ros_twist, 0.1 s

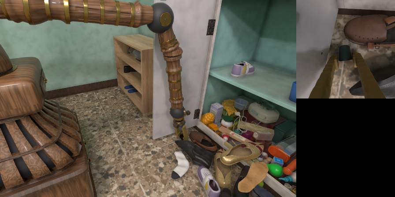R 967 -12 40, 34 17 -92, 28 -96 -7, 46. Camera 292 -782 923, 39 78 -48, 89 -45 0

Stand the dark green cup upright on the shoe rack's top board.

twist: {linear: {x: -0.007, y: -0.020, z: 0.102}, angular: {x: 0.00, y: 0.00, z: 0.00}}
gripper: {position: 0.037}
